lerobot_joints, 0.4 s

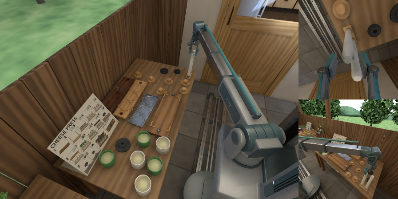R joints 65 94 193 261 0 -95 -135, 436 -825 274, 0 0 -100, 94 -34 0, 44. Torso joints 682. Base. Camera 328 480 1030, 25 -64 -73, -93 -36 -1
{"j1.pos": 64.9, "j2.pos": 94.3, "j3.pos": 193.3, "j4.pos": 260.7, "j5.pos": 0.0, "j6.pos": -94.6, "j7.pos": -134.8, "grip.pos": 46, "t1.pos": 682.5, "forward.pos": 0.0, "left.pos": 0.0, "turn_left.pos": 0.0}

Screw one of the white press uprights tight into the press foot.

{"j1.pos": 64.9, "j2.pos": 92.4, "j3.pos": 192.5, "j4.pos": 259.2, "j5.pos": 0.0, "j6.pos": -92.5, "j7.pos": -134.8, "grip.pos": 46, "t1.pos": 682.5, "forward.pos": 0.0, "left.pos": 0.0, "turn_left.pos": 0.0}
